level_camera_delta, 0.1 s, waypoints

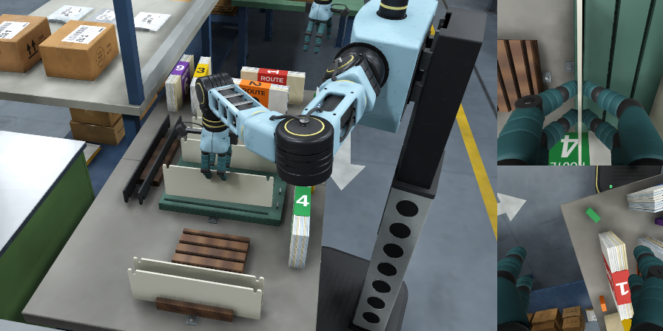R 247 629 1465, 0 100 0, -42 0 -91, 112, tips 19 -66 131, 19 66 131, -19 66 131, -19 -66 131. L -58 697 844, 0 100 -2, 17 2 99, 0, tips 19 7 131, 19 -7 131, -19 -7 131, -19 7 131. Base. Camera 811, 2 62 78, 100 -2 0

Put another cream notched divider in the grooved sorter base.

R500500500500500500500i500500500m500500500 L511505602502500501501t500485492i500524486m500522488r500480489 B500500500
